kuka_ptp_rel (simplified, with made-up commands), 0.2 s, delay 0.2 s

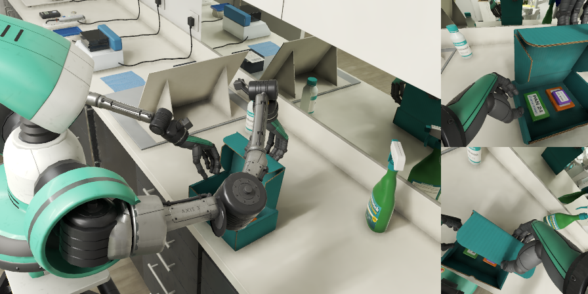R joints 81 12 -63 67 59 -96 44, 557 -18 217, -36 -1 -93, 93 5 -36, 55, tips 20 6 125, 21 76 125, 4 77 125, -13 77 121, -28 73 109. L joints 57 61 -74 113 48 -41 82, 489 117 88, 1 -57 -82, -99 -12 7, 31, tips 16 -23 124, 21 -68 125, 4 -70 125, -12 -71 121, -27 -72 109. Torso joints 361. Base. Camera -128 -782 956, 48 66 -58, 83 -56 5

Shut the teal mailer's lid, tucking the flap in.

R: PTP_REL {A1 -2.94, A2 7.10, A3 -3.70, A4 16.06, A5 -9.01, A6 3.84, A7 9.20}
R: GRIP(39.0)
R: SET_thumb({thumb_x -2.5, thumb_y -0.4, thumb_z 0.0})
R: SET_index({index_x 0.1, index_y -1.0, index_z -1.0})
R: SET_middle({middle_x 0.0, middle_y -1.1, middle_z -0.1})
R: SET_ring({ring_x 1.0, ring_y 0.2, ring_z 0.4})
L: PTP_REL {A1 0.06, A2 -0.06, A3 -0.01, A4 -0.12, A5 0.14, A6 0.01, A7 -0.11}
L: GRIP(32.6)
